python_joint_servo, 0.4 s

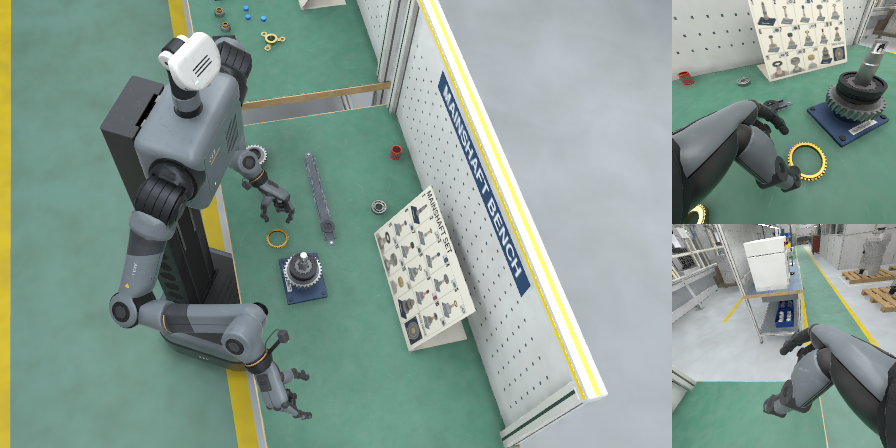R joints -12 40 18 124 19 -74 94, 514 -502 404, 62 25 -74, 29 -95 -8, 48, tips 17 2 124, 28 90 125, 6 44 75, -13 40 66. L joints -29 50 -59 107 -69 -36 150, 225 104 65, 16 -52 -84, -93 -37 6, 33, tips 17 -12 121, 27 -81 122, 6 -44 75, -13 -40 66. Torso joints 861. Base. Camera 612 -867 1922, -9 48 -87, 95 30 6
right.servo_j([-0.205, 0.707, 0.316, 2.168, 0.339, -1.284, 1.642])
right.gripper.move(0.048)
right.move_thumb(0.017, 0.002, 0.124)
right.move_index(0.028, 0.090, 0.125)
right.move_middle(0.006, 0.044, 0.075)
right.move_ring(-0.013, 0.040, 0.066)
left.servo_j([-0.498, 0.870, -1.036, 1.862, -1.201, -0.620, 2.615])
left.gripper.move(0.033)
left.move_thumb(0.017, -0.012, 0.121)
left.move_index(0.027, -0.081, 0.122)
left.move_middle(0.006, -0.044, 0.075)
left.move_ring(-0.013, -0.040, 0.066)
torso.move(0.861)
base.move(0.000, 0.000, 0.000)

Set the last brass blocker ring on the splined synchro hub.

right.move_index(0.027, 0.091, 0.125)
right.move_ring(-0.013, 0.041, 0.066)
left.gripper.move(0.025)
left.move_thumb(0.018, -0.021, 0.120)
left.move_index(0.026, -0.072, 0.121)
left.move_middle(0.006, -0.043, 0.071)
left.move_ring(-0.013, -0.041, 0.064)
